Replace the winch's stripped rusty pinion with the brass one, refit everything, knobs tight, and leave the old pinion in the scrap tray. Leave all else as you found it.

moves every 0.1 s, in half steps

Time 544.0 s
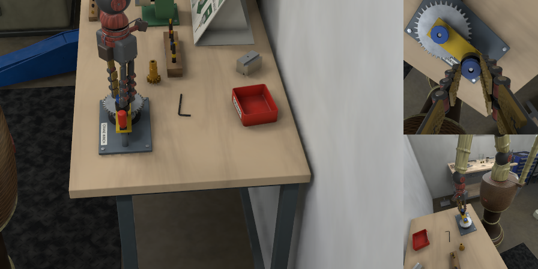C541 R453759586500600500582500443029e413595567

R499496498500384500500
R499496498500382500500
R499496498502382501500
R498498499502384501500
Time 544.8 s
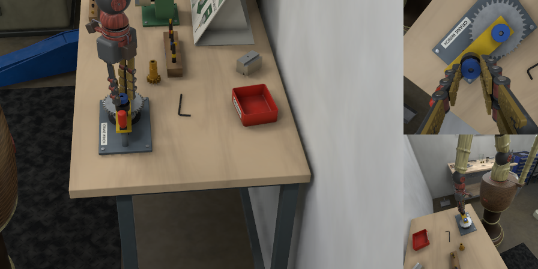C541 R453759586501600500549500587029e412595567

R495496497501384502500
R495496497501382502500
R495496497500382500500
R495496497501384502500
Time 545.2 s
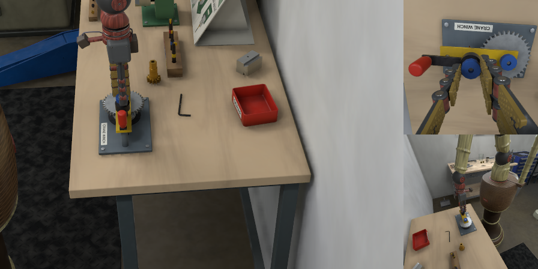C541 R453759586501600500469500595029e412595566

R495496495501384502500
R495496495501382502500
R495496495501382502500
R495496495501384502500
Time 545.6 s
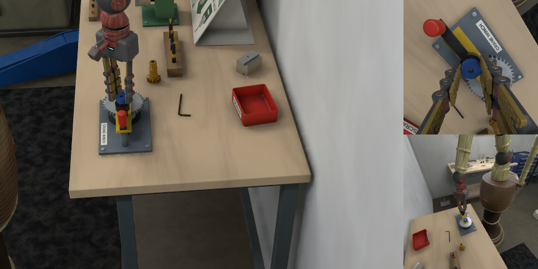C541 R453759587501600500409500541029e412595566

R496496495500384500500
R496496495498382501500
R496496495499382502500
R496496493501384502500
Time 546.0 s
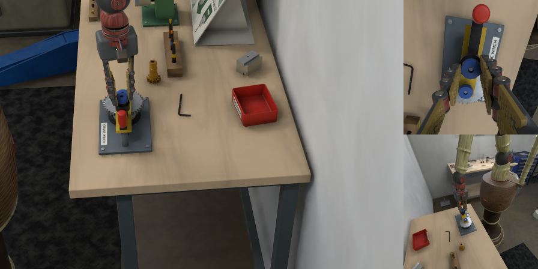C541 R453759587501600500408501460029e412595566

R498496492500384500500
R498496494498382501500
R498498494498382501500
R498498494500384500500
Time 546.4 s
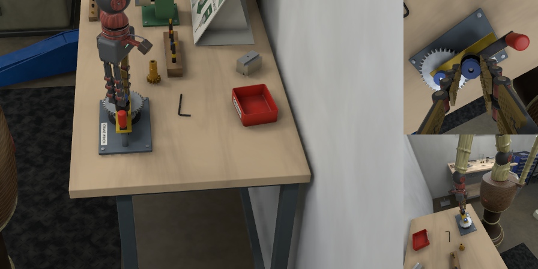C541 R453759587500600500467500405029e412595566

R498498494500390500513
R498498494500424500500
R499498496500464500500
R499498496500488500500
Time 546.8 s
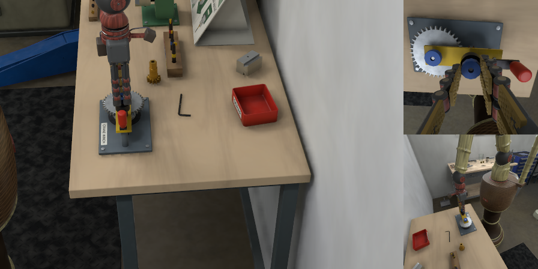C541 R453759586500600500522500402029e411595566

hold
hold
hold
hold
hold
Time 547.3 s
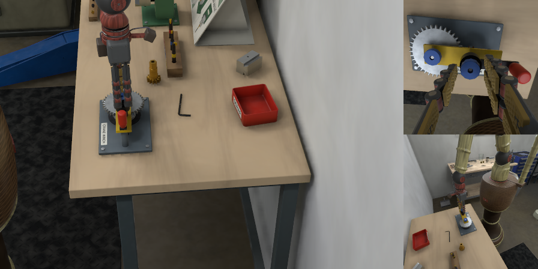C541 R453759586500600500523500403042e412595566

R499496496500548500500
R499496496500594500500
R499496498500616500500
R499498498498616501500
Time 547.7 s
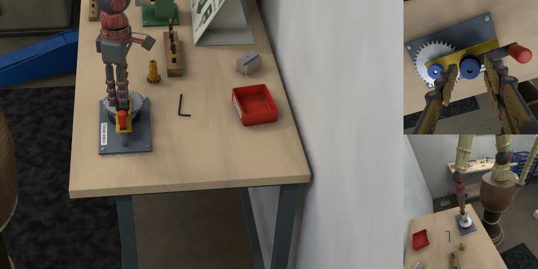C541 R453759586500600500471500404042e411595566

R499498498498616501500
R499498498499618498500
R499496498499618498500
R497496497500618500500
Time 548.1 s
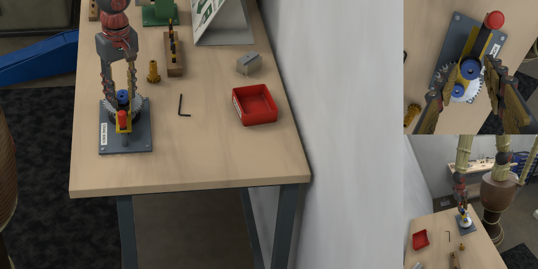C541 R453759586500600500410500457042e411595566

R499496496500616500500
R499496498500616500500
R499496498500618500500
R499498498500618500500
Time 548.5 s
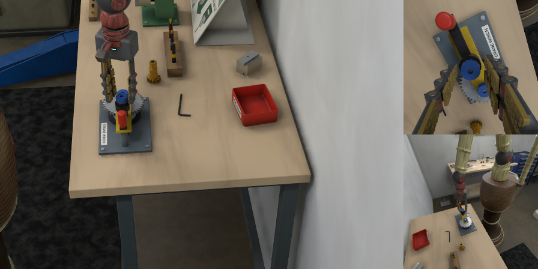C541 R453759586500600500407500538042e411595566

R499498496500616500500
R499496498500616500500
R498496499500618500500
R498498499498618501500
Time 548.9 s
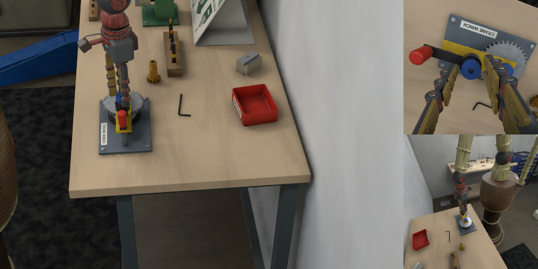C541 R453759586500600500466500594042e411595566

R497498497498616501500
R499498496500616500500
R499496496499618498500
R499496496499618498500
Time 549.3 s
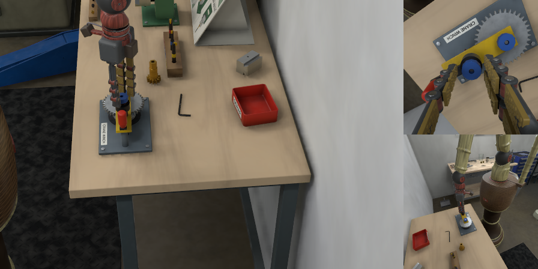C541 R453759586500600500546500589042e411596566

R498496499500618500500
R499498498500616500500
R499498498500616500500
R499498498499618498500
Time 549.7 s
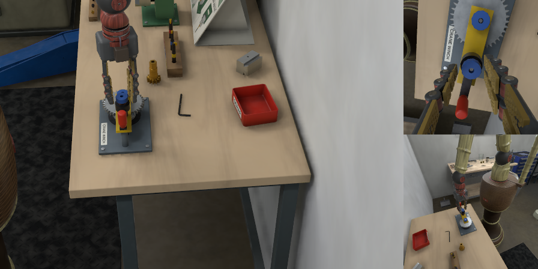C541 R453759586500600500597500525042e411596566

R499496498499618498500
R499496498500616500500
R498496499500616500500
R498498499500610500480
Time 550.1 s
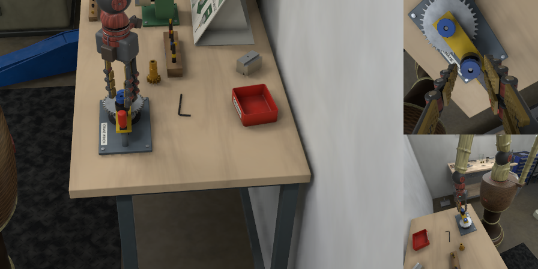C541 R453759586500600500584500445042e410596566

R498498499500576500500
R499496496500536500500
R499496496499510498500
hold
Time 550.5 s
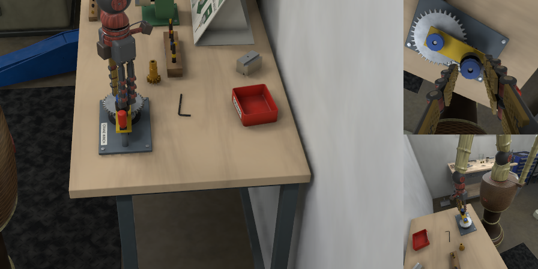C541 R453759586500600500560500420037e410596565

R498498499500500500500
hold
hold
hold
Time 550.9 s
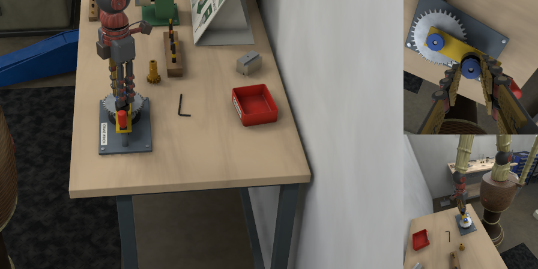C541 R453759586500600500559500420030e410596566

R499498496500454500490
R499496496500408500500
R499496496500384500500
R499496498502384501500
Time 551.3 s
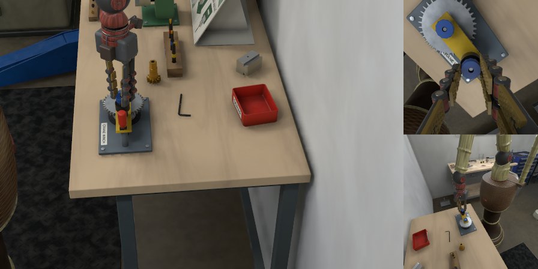C541 R453759586501600500591499459029e410596566

R499496498501382502500
R499496498501382502500
R498496499501382502500
R498496499501384502500
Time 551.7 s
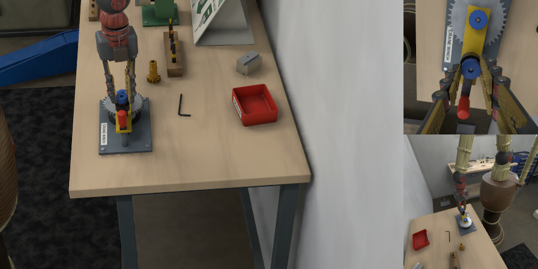C541 R453759586501600500591499541029e410596565

R498496499501384502500
R498496499501382502500
R496496499501382502500
R495496497501382502500
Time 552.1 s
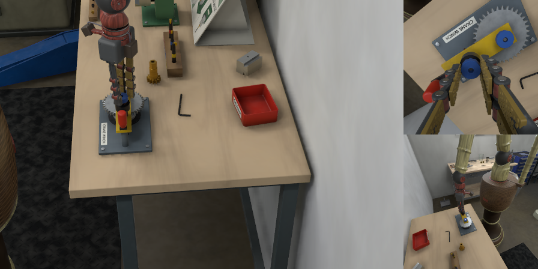C541 R453759586501600500532500595029e410596565

R495496497501382502500
R495496497499382502500
R495496497499384502500
R495496495501384502500
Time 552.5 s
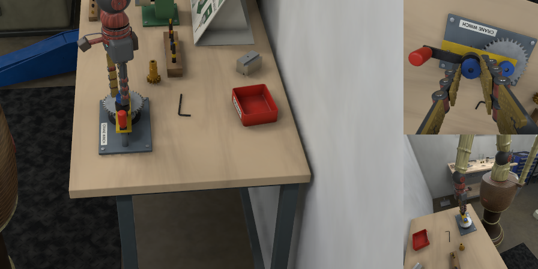C541 R453759586501600500451500587029e409596565

R495496495501382502500
R495496495498382501500
R495496495498382501500
R496496495499382502500
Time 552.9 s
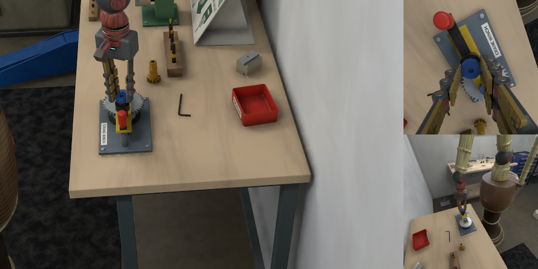C541 R453759587501600500402501522029e409596565

R496496493501382502500
R496496493500384500500
R496496493498384501500
R498496494498382501500
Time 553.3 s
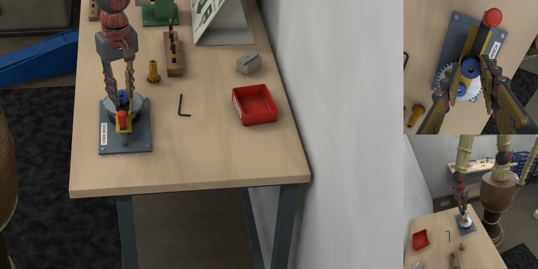C541 R453758587501600501418501443029e409596565

R498496494500382500500
R498498494500382500500
R498498494498382501500
R498496494500390500513
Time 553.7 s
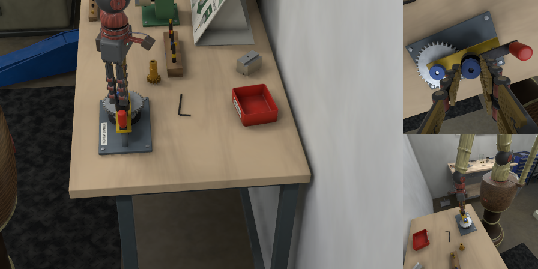C541 R453758586500600500488500401029e409596565

R498498494500424500500
R501498496500464500500
Re523494514
R499496496500498500500
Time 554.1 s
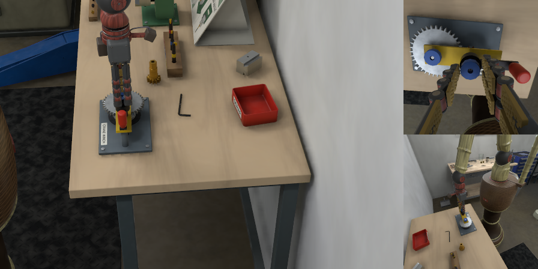C541 R453758586500600500523500403039e410596565

hold
hold
hold
hold
hold
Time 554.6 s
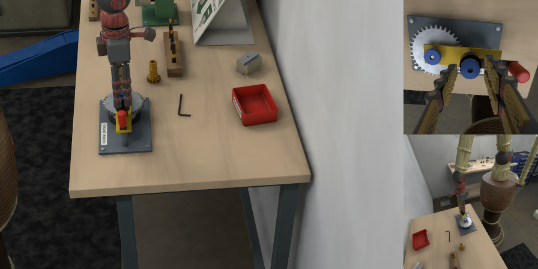C541 R453758586500600500523500403042e410596565

R499498498500546500500
R499498498500592500500
R499498498500616500500
R499496496499618498500
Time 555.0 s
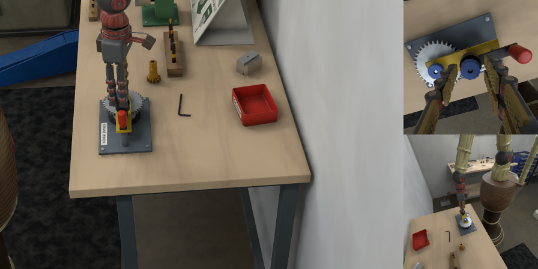C541 R453759586500600500472500404042e410596565

R497496497499618498500
R498496499500616500500
R499496498500616500500
R501498498500618500500
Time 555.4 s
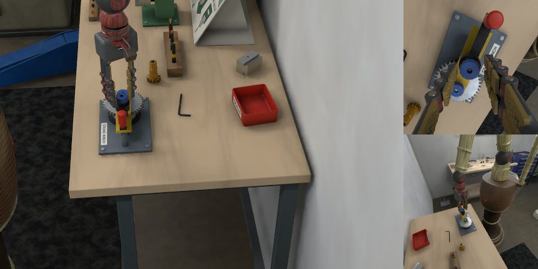C541 R453758586500600500410500456042e409596565

R499498498500618500500
R499496498500618500500
R499496498500616500500
R497496497500616500500
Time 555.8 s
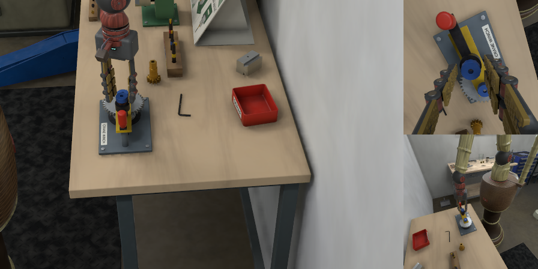C541 R453758586500600500407500537042e409596565

R497498497500616500500
R499498496500618500500
R499498498500618500500
R499496498500618500500
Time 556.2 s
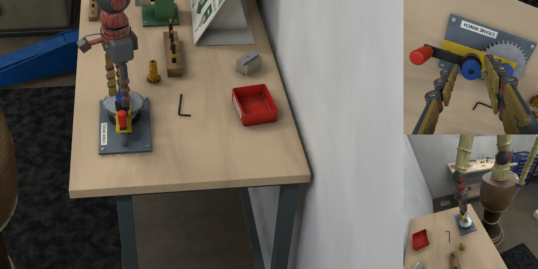C541 R453759586500600500465500594042e409596565

R497496497500616500500
R497498497500616500500
R497498497500616500500
R499496498500618500500
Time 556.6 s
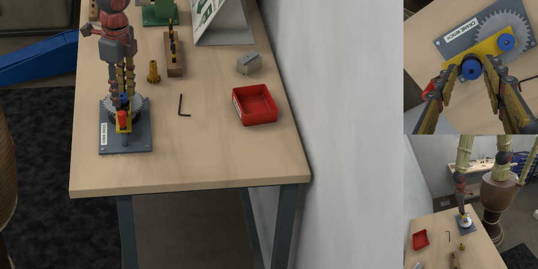C541 R453759586500600500546500589042e409596565

R499496498500618500500
R499498498500616500500
R498498499500616500500
R499496498500618500500
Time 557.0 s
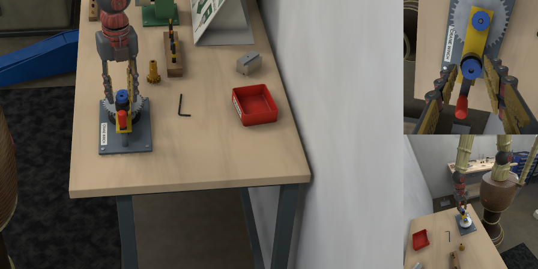C541 R453759586500600500597500526042e409596565

R499496498500618500500
R499496496500616500500
R499498496499616498500
R499498498498610499480
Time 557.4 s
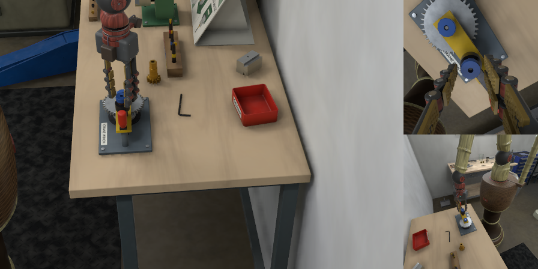C541 R453758586500600500584500446042e409596565

R498498499500576500500
R498496499500536500500
hold
R499496498500502500500
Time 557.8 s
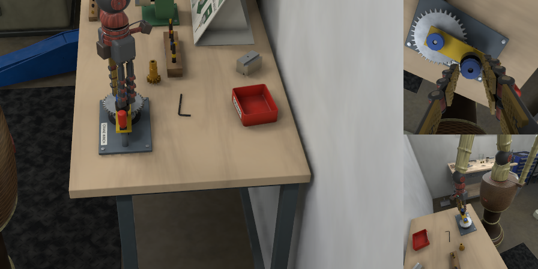C541 R453758586500600500560500420033e409596565

hold
hold
hold
hold
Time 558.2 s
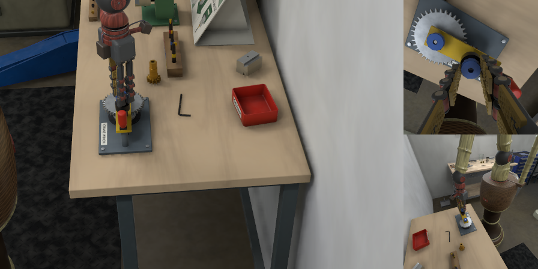C541 R453758586500600500560500420030e409596565

R499498498500456500490
R499496498500414500500
R499496498502392499500
R499496498502390501500
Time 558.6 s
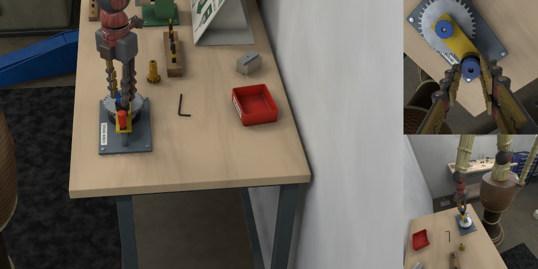C541 R453758586500600500590499457029e408596565

R499496498502388501500
R499496498501388502500
R498496499501390502500
R498496499501390502500
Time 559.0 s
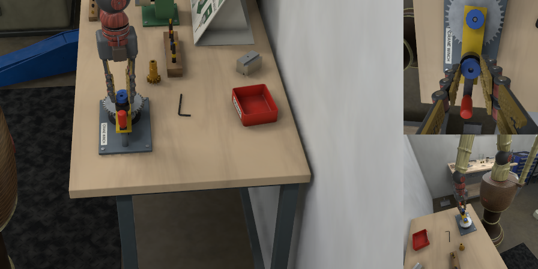C541 R453758586501600500594499533029e408596565

R498496499501390502500
R496496499501390502500
R496494499501390502500
R495494497501390502500
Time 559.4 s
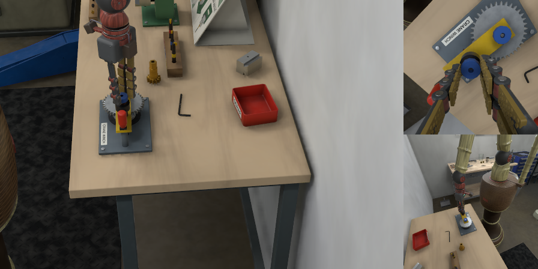C541 R453758586501600500543500590029e408596565

R495494497501390502500
R495494497501390502500
R495494497501390502500
R495494495499390502500
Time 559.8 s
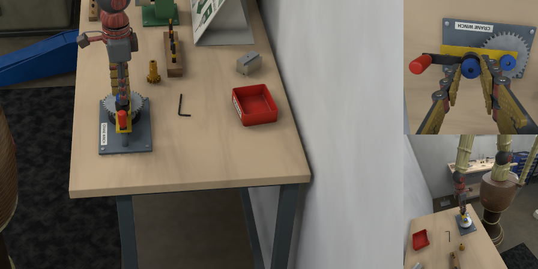C541 R453758586501600500467500594029e408596564

R495494495499390502500
R495494495501390502500
R495494495501390502500
R495492495500390500500
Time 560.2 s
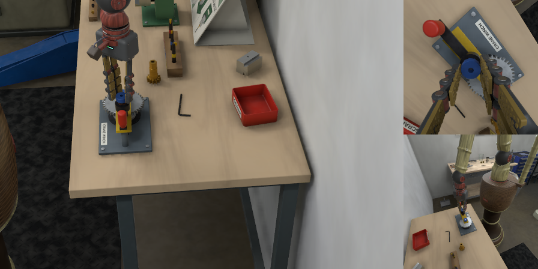C541 R453758587501600501410500544029e408596564

R496492493498390501500
R496492493498390501500
R496492493498390501500
R498492492501390502500
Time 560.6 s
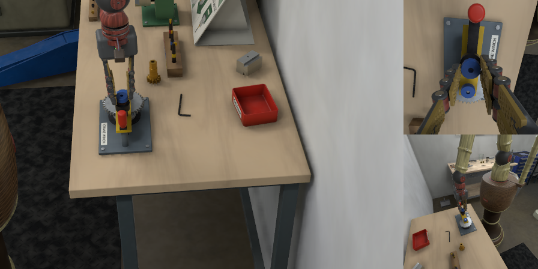C541 R453758587501600500405501468029e407596564

R498492492499390502500
R498492494498390501500
R498492494499390498500
R498492494500390500500
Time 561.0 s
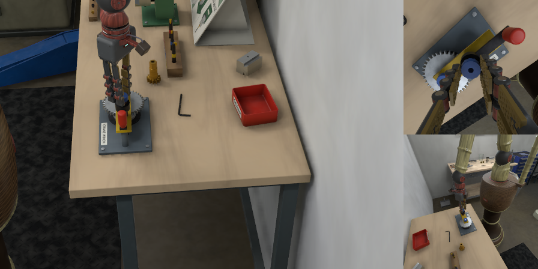C541 R453758587500600500456500410029e408596564

R498492494500390500500
R500492494500396500500
R501492496500432500500
hold
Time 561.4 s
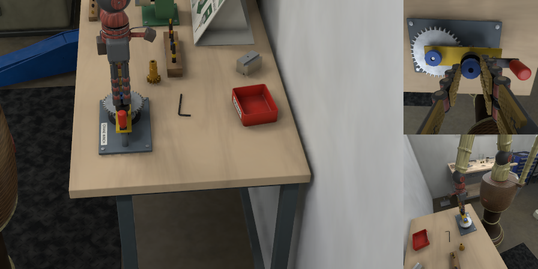C541 R453758586500600500521500402029e407597564

hold
hold
R501494496500500500513
R501496496
R501498496
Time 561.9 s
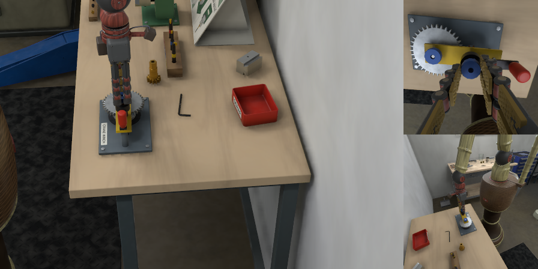C541 R453758586500600500524500403030e408597564

hold
hold
hold
hold
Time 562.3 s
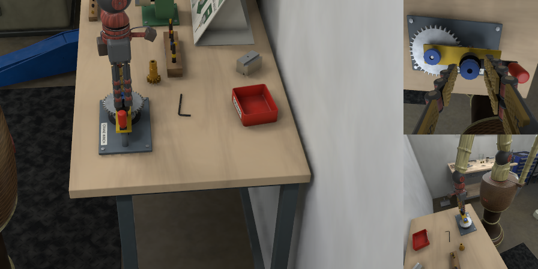C541 R453758586500600500523500403043e408597564

hold
hold
R497496497499546498500
R497496497499592498500
